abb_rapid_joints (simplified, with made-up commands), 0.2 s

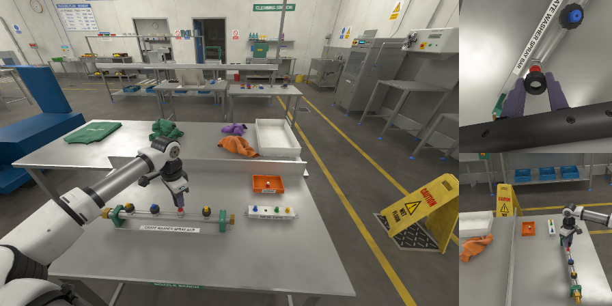R joints -81 96 84 107 83 94 -162, 669 219 144, 0 1 -100, 70 71 0, 30. Torso joints 641. Base. Camera 258 6 632, 83 5 -55, 6 -100 0
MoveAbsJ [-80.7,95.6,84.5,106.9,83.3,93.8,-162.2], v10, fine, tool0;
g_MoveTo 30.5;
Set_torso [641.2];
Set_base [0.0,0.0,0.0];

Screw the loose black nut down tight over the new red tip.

MoveAbsJ [-81.0,95.3,84.8,107.2,83.6,93.5,-162.1], v20, fine, tool0;
g_MoveTo 0.2;
Set_base [0.1,0.0,0.0];
